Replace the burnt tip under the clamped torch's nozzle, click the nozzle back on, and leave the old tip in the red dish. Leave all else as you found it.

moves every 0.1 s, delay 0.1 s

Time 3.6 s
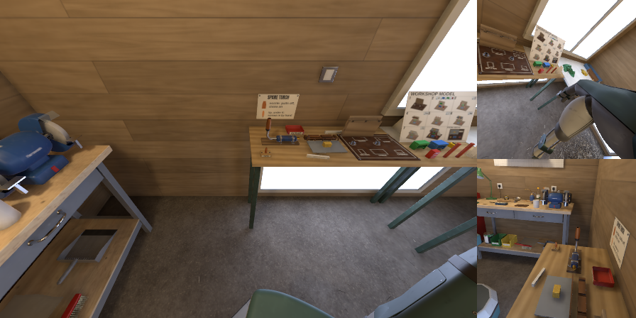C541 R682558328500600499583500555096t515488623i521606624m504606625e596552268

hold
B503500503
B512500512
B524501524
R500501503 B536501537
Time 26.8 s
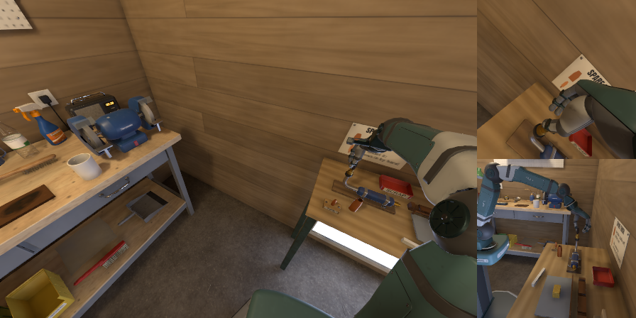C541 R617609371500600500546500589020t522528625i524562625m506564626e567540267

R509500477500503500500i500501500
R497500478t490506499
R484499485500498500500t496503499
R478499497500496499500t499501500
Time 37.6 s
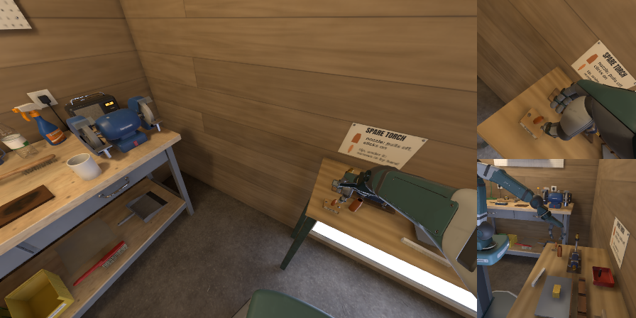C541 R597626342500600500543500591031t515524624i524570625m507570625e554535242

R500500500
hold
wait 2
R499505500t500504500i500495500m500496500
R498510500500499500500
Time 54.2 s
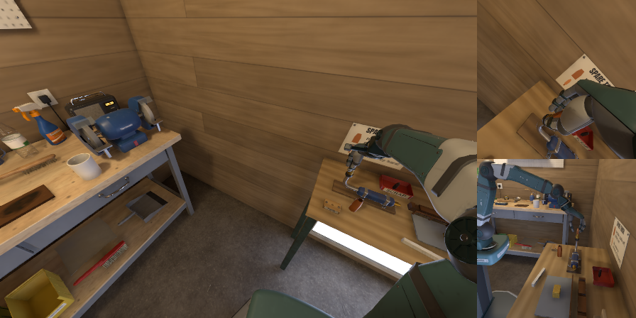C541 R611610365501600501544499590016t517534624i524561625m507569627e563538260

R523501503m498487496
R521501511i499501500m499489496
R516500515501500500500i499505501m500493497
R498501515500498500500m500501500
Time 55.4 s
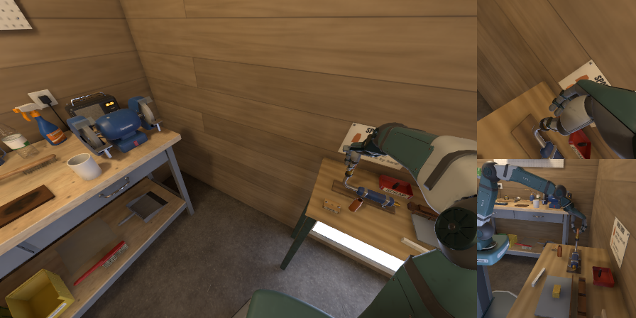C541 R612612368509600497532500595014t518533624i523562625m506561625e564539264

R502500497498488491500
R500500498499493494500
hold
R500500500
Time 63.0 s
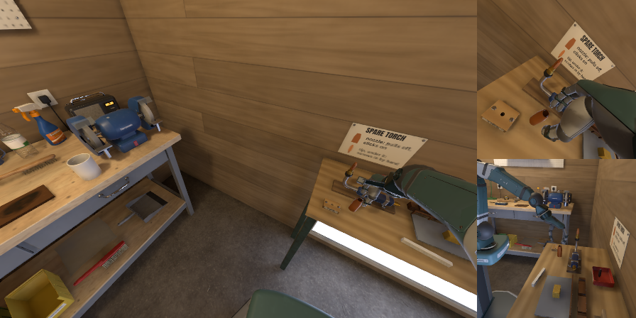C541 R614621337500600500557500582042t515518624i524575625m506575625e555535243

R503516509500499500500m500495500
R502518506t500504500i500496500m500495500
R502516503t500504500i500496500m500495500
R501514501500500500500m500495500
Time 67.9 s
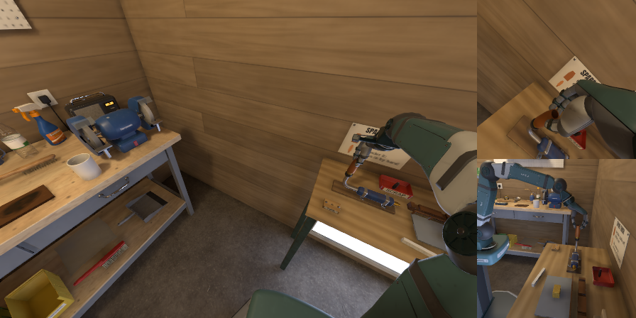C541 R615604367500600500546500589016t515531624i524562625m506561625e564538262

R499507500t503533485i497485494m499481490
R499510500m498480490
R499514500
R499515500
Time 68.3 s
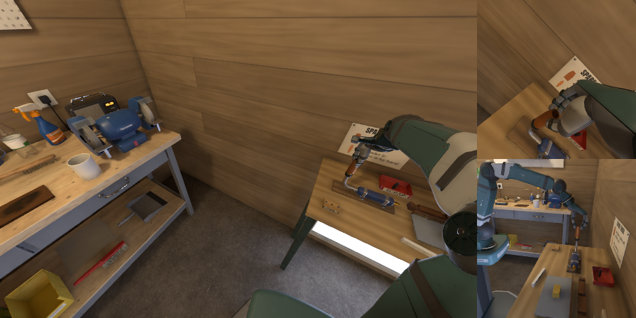C541 R615605367500600501546499589014t514532624i524562625m505562625e564538262

R499516499i497482493m504485492
R500518500t505531486i497482494m505487493
R500520501
hold
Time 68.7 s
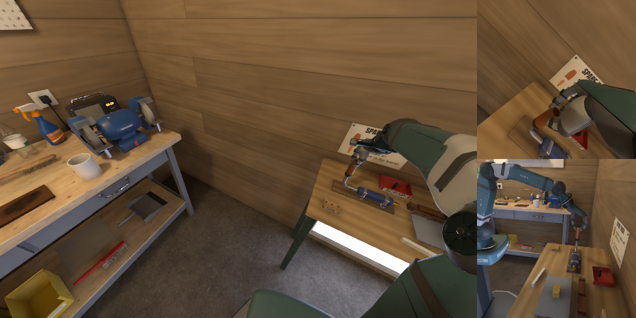C541 R615607367501600501546499589011t515534623i525564625m501558624e565539263

hold
hold
R498508502
R498501502
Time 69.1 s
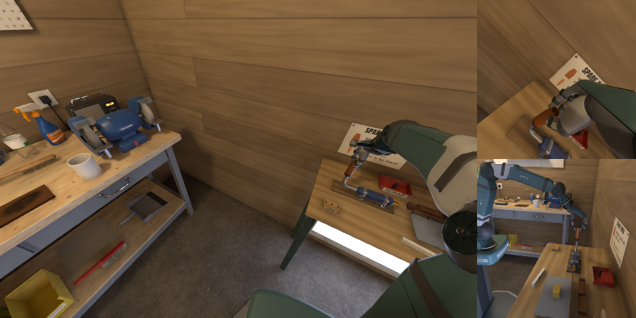C541 R616607367501600502546498589012t516534623i526564625m503558624e565539263

R498498502
R498496502
Rt503530486m502484492
R498497502
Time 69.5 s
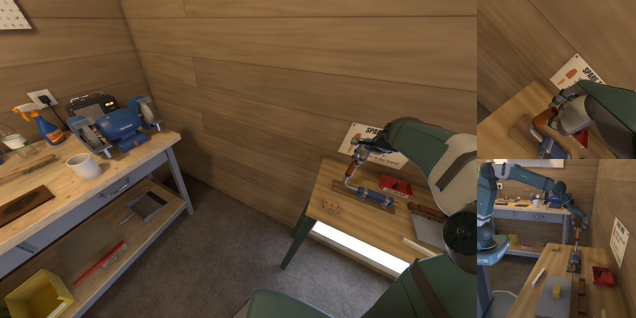C541 R615606366500600500546500589012t516535623i526565626m504559625e564538262

hold
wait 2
R496500502t499524490i497485495m498488493
Rt499509498i499495499m499496498
R496501502t500499500i500501500m500501500
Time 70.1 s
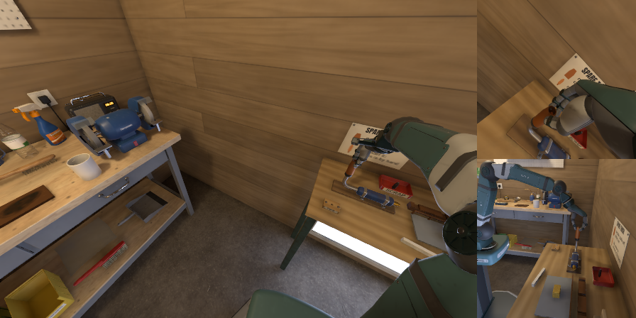C541 R616606366500600500546500589013t520534624i525565626m508558625e564539262

R496499502t500497500i500503500m501504500
R496491501t500496499i500505499m501506500
R497480500t498485500i500514499m500519500
R498466495t497487500i499509499m500519499
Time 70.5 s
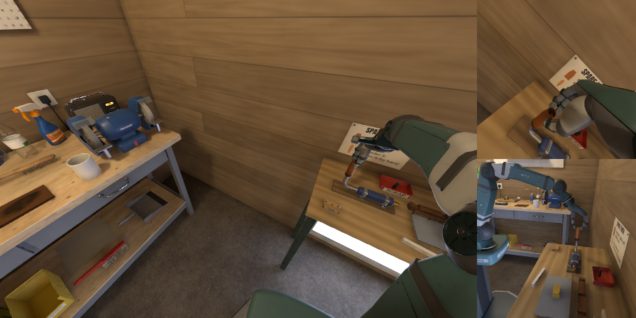C541 R615604367500600500546500589021t519530624i525569626m508563625e564538262

R499459488500501500500t497490501i499504500m498512500
R499461476500502500500t497497500m499502500
R499468466500503500500
R499478468500503500500m499497500
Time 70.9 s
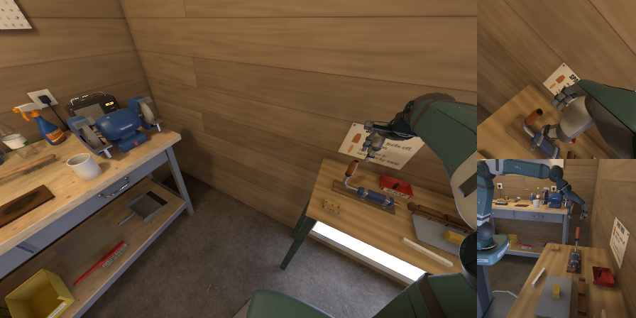C541 R615590362500600500548500588044t516518624i524576625m507578625e562537256

R499486476500503500500
R500493486
R501496491
R501498496
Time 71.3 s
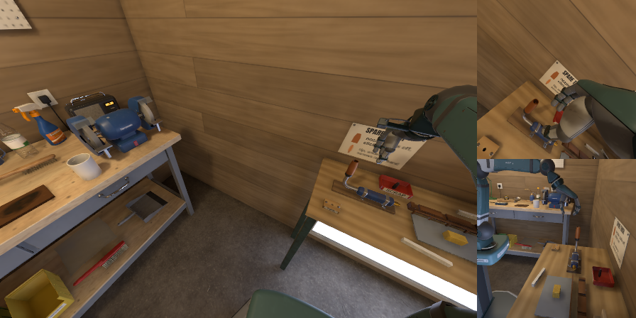C541 R614583351500600501551499586042t515518624i524575625m506575625e558535248

hold
hold
hold
R500503507t500496500i499504500m500504500
R500507515500499501500
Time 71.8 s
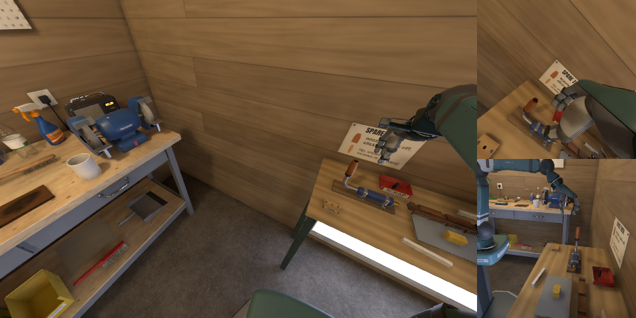C541 R615583350501600500551499586042t515518624i524575625m506575625e557535247

R501512525500498500500
R501514530500497500500i500501500
R500518531500496500500
R500520529500497500500
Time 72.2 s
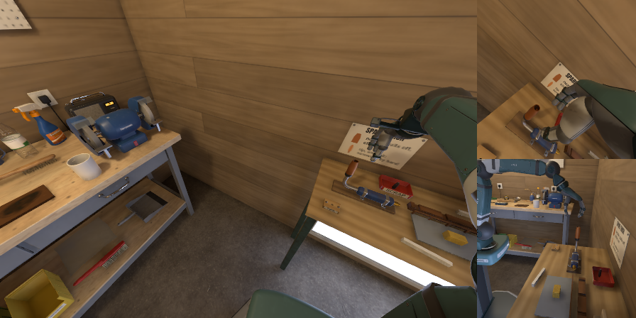C541 R615587359500600500549500587049t515515624i523579625m506579625e561536255

R500519519
R500517509
R499510502
hold
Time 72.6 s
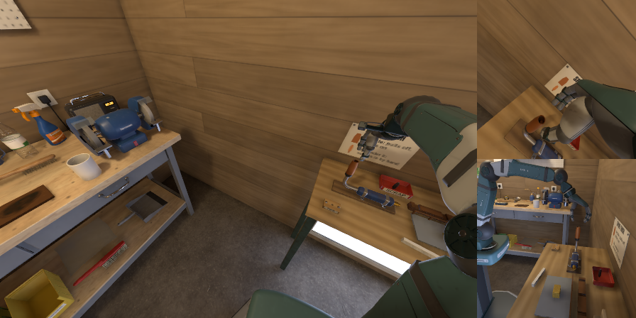C541 R615595367500600500546500589049t515515624i524579625m506579625e564538261

hold
hold
R500506500t500505500i500495500m500496500
R500513500
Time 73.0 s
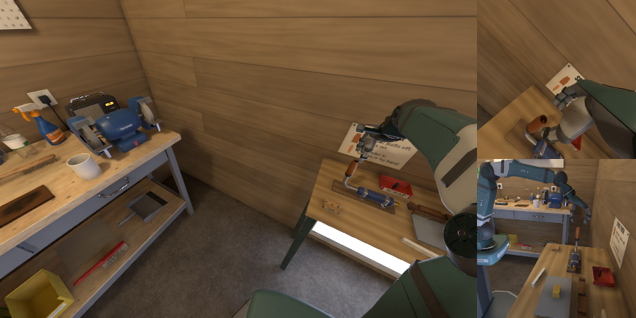C541 R615596367500600500546500589049t515515624i524579625m506579625e564538262

R500518500t500505500i500495500m500496500
R500518500t500504500i500495500m500496500
R500516500t500503500i500495500m500496500
R500513500t500503500i500495500m500496500
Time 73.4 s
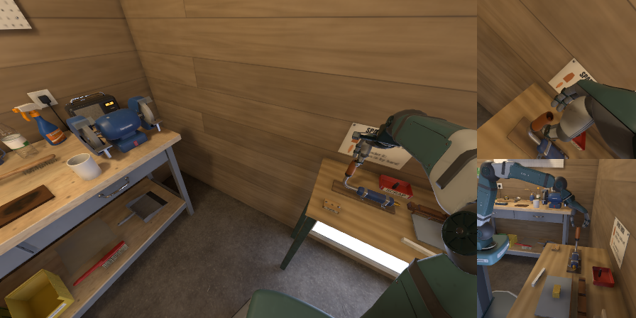C541 R615603367500600500546500589038t515520624i524572625m506574625e564538262

R500510500t500503500i500495500m500496500
R500507500t500503500i500495500m500496500
R500504500t500503500i500495500m500496500
Rt500503500i500495500m500496500
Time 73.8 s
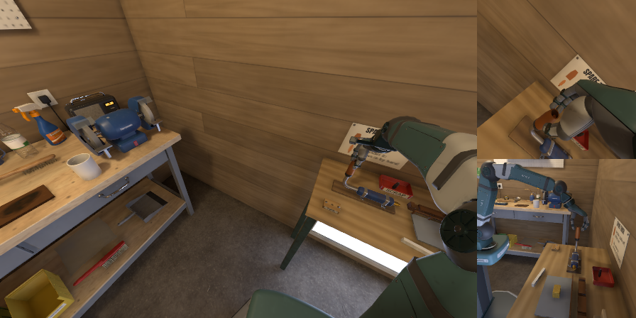C541 R615607368500600500546500589029t515523624i524566626m506569625e565539263

Rt500504500i500495500m500496500
Ri500499499m500496500
Rt500498500i500500499m500496500
Rm500496500
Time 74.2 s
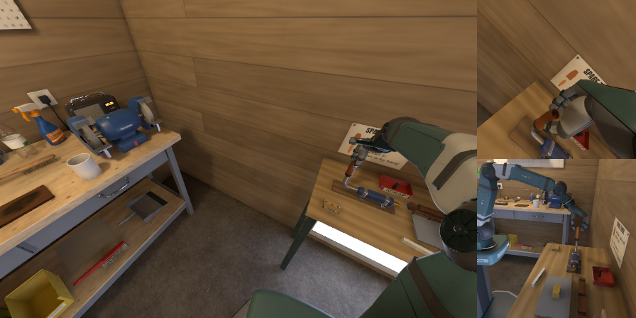C541 R615607368500600500546500589022t516527624i524564625m506564625e565539263

Rm500496500
Rt500502500m501500500
Rt500509499i499497500m500498499
Rt501515497i499494499m500495498
Rt501518495i499492497m499492496
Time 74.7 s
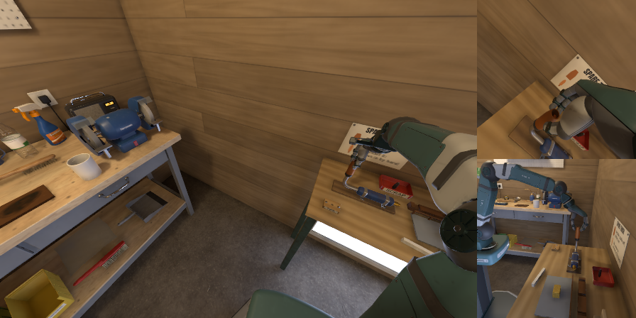C541 R615607368500600500546500589022t516527624i524564625m506563625e565539263

Rt502518494i499491497m500491496
R500501499t502520493i498490496m500490495
R500501499t502521493
R500502499t502522493i498488497m499488495
Rm499487495
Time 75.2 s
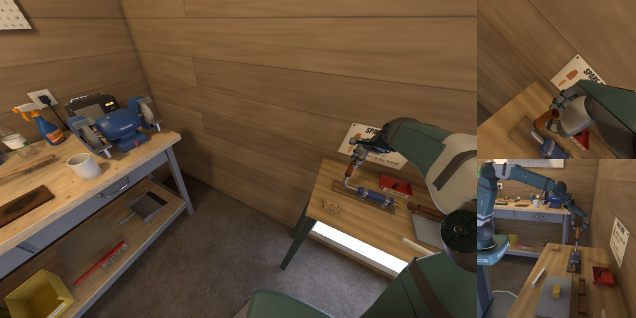C541 R615607367500600500546500589016t515531623i524562625m507562625e565539263

R500503499t502522492
R500504499
R501506498
R501508498
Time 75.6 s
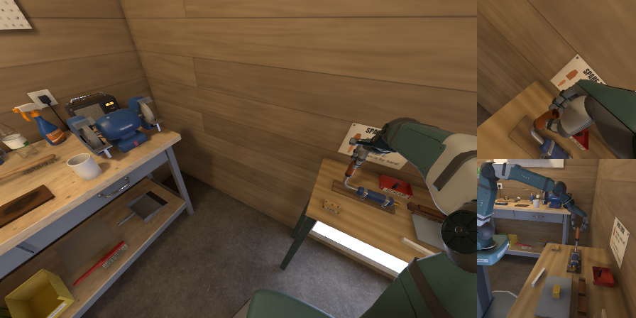C541 R615607367500600501546499589016t515531624i524562625m506562625e565539263

R501510498
R501512498
R500513498
R500514499
